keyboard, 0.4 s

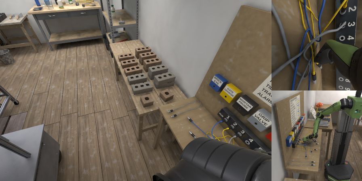R 582 791 184, 51 71 -48, 69 -2 72, 0, tips 15 47 124, 16 56 126, 6 45 63, -10 43 56. Base. Head -34 46. Camera 1624, 0 72 70, 100 0 0

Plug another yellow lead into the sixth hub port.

> a12 r1 s6 k1
